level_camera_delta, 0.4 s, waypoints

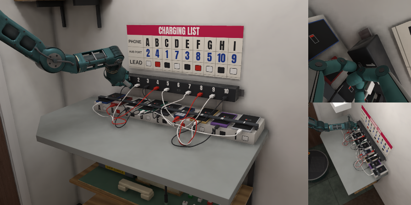R -137 356 1338, 42 59 69, 90 -39 -21, 16, tips 0 -16 138, -14 -8 123, -16 9 138. Base. Camera 491, -1 33 95, 100 3 0

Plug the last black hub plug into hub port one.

R506497508501500499485t500518486i501500500m525486479 B500500500
